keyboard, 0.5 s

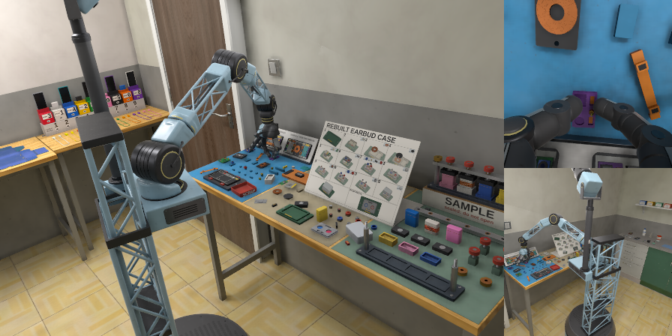R 3 824 1997, 0 100 0, -68 0 74, 11, tips 0 -18 176, 30 125 157, 0 16 178, -30 125 157. Camera 851, -5 41 91, 99 12 0

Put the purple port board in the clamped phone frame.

> f1 x11 thumb 0 3 0 middle 0 -5 0
